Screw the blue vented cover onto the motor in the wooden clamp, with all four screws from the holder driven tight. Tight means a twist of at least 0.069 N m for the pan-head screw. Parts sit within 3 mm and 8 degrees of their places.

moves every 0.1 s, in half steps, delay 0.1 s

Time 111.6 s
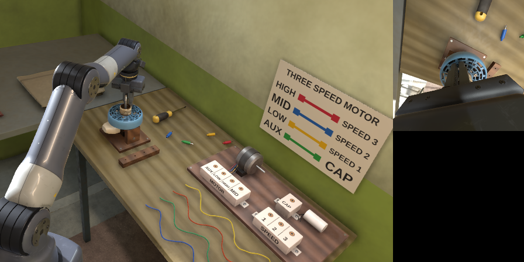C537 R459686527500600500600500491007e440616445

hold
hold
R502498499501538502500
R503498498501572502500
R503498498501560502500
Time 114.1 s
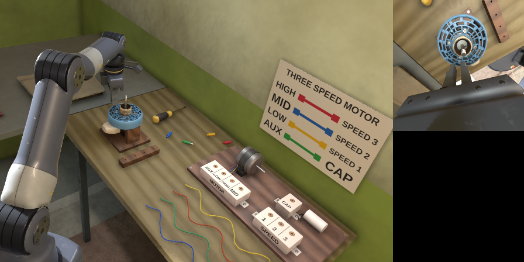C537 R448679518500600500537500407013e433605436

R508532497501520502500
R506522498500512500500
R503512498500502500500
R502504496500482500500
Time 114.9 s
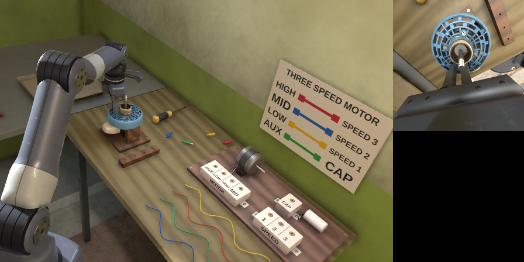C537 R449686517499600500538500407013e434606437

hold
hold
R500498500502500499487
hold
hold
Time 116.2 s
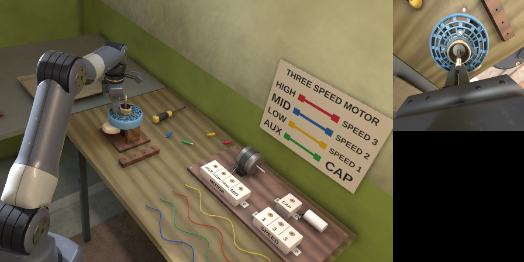C537 R449686518500600500529500404007e434606437

hold
hold
hold
R500498500501538502500
R498498501501572502500
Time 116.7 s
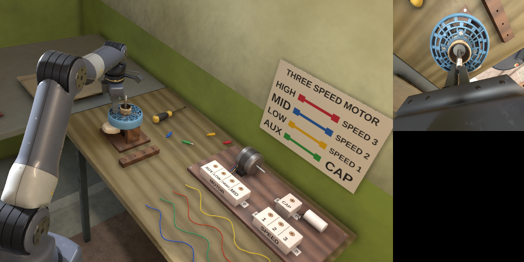C537 R449686518500600499528499404007e434606437

R498498501501560502500
R500498500502530499510
R502498499502512499506
hold
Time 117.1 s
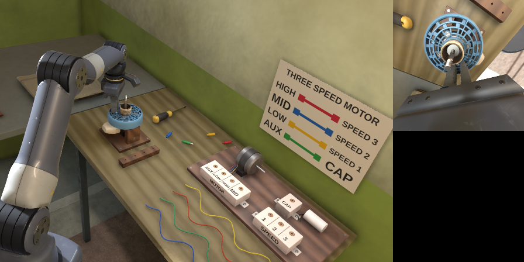C537 R449686518500600499491500400015e434606437

hold
R499496498
R499488498500496500500
R499476498500492500512
R503460498500488500500
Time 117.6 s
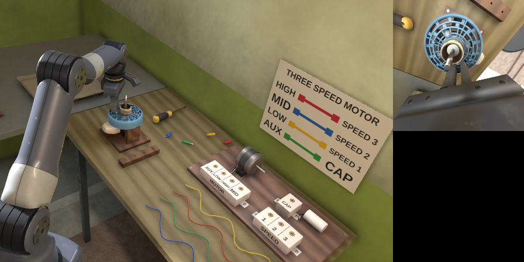C537 R449686518500600500491500400013e434606437

R510452497500484500500
R534466495500486500500
R557484493500488500500
R574496493500488500500
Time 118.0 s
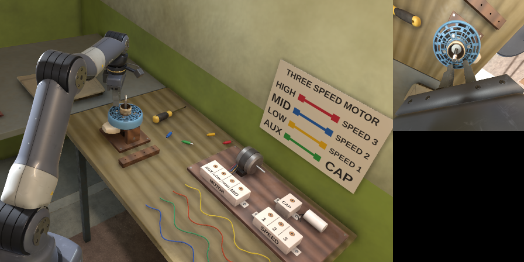C537 R450678518500600500501500400025e435605436

R574502493500488500488
R555514494500488500500
R535526494502486499500
R513536498502486499500
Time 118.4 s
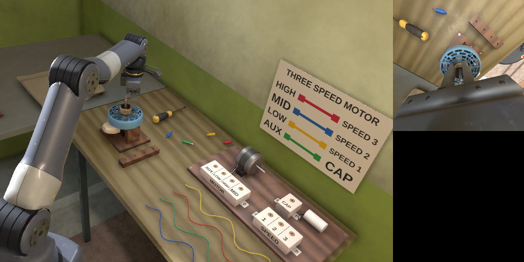C537 R465678517500600500510500400020e442608437

R502536499500488500500
R497524500500492500500
R499512498500492500500
R499504498499478498500
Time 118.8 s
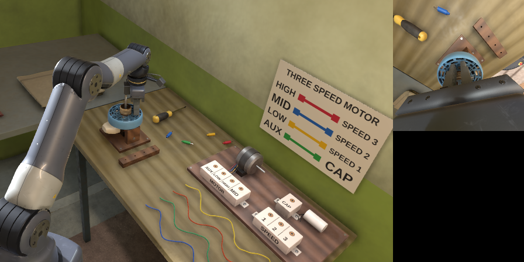C537 R468685517500600500519500402013e443609438

R499500498499464498500
R499498498500472500500
hold
hold
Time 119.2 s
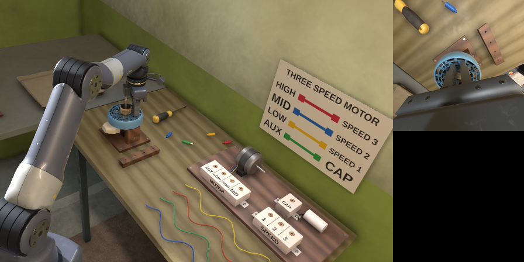C537 R468686517500600500538500408013e443609438

hold
R499498498500500500487
hold
hold
hold
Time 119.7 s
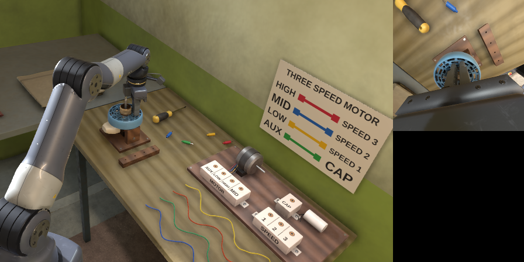C537 R468686517500600500539500408008e443610438

R500498497502506499500
R500498497502514499500
R500498497500520500500
R500498497500498500500
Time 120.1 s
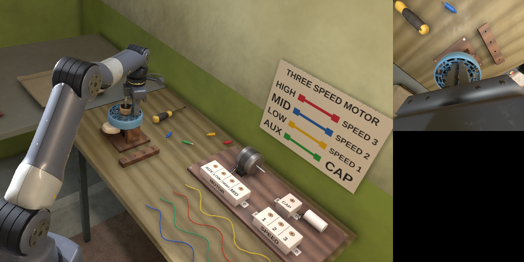C537 R468686517501600500534500406007e443609438

hold
hold
hold
hold
R500498497501538502500
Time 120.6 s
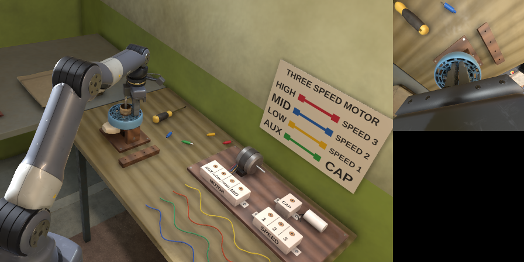C537 R468686517501600500535500406007e443609438

R501498494501572502500
R501498494503562500500
R500498497502530499500
R500498497500512500500
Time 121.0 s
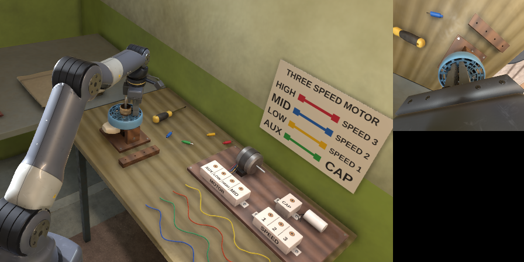C537 R468686517501600500500500400007e442609437

hold
hold
R500498497500500500510
R500498497500500500506
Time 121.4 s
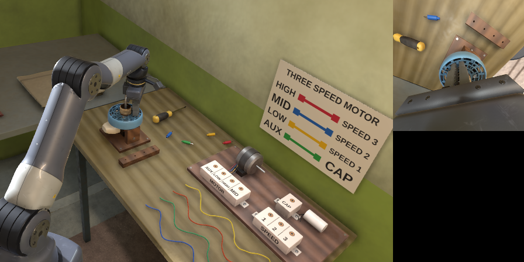C537 R468686517501600500495500400007e442609438

hold
hold
R499496498
R502486499
R504472499
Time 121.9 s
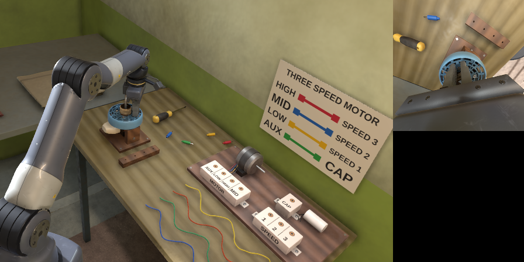C537 R468686517501600500495500400013e442609438

R510450497506500498500
R516430498512500496527
R523426501521500495500
R525434504529500492500
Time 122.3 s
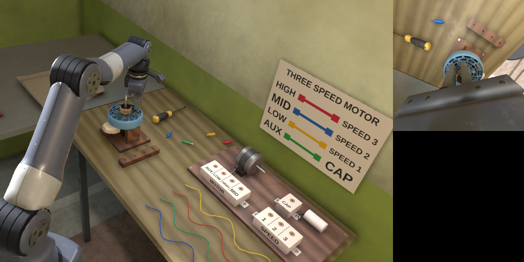C537 R470678517502600503495503400015e442606434

R525436504533500488500
R524438505533500488500
R524442505533500488500
R522446504532498489500
